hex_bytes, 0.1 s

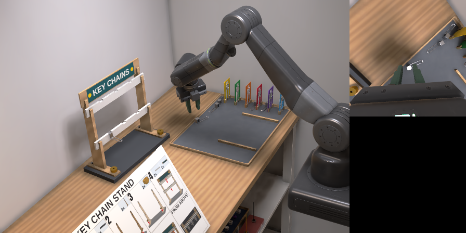R -7 1034 1807, 4 97 25, 93 -13 35, 27. Base. Camera 1107, -4 51 86, 100 8 0

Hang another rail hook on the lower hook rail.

8628948407E9800985C13800800800
